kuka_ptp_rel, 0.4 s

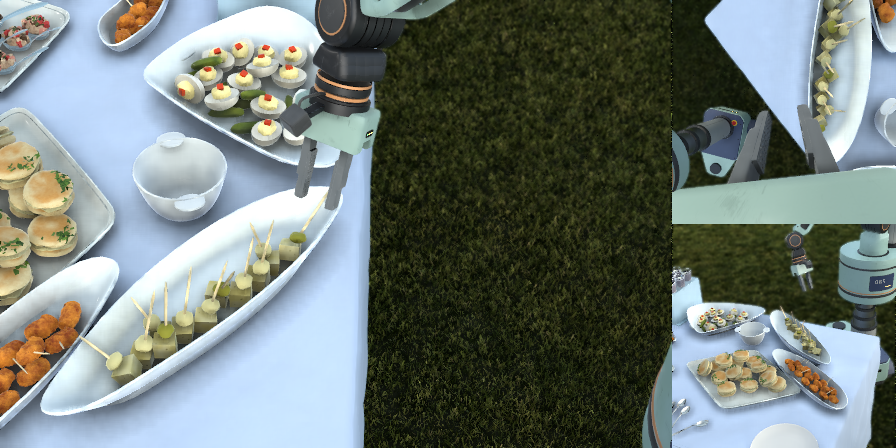R joints 59 41 -10 97 41 50 61, 349 -490 958, 37 16 -92, 40 -92 0, 29. Torso joints 172. Camera 913 254 1866, -44 -55 -71, -79 61 2

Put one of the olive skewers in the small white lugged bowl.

PTP_REL {A1 -3.06, A2 9.03, A3 -6.97, A4 -9.28, A5 -6.83, A6 -1.88, A7 5.32}
